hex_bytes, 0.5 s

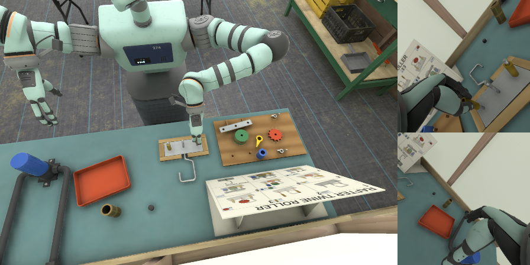R -396 449 313, 0 100 0, 16 0 -99, 81, tips 13 -10 103, 18 89 104, 3 90 105. L 3 650 320, 7 100 -2, -16 3 99, 6, tips 13 -30 105, 20 -46 105, 5 -51 106. Base. Camera 1545, 2 88 47, 100 -2 0

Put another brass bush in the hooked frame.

80080480280080080000080080080080080080080080080081981193C800800800FFF800800800800800800800800800800800800
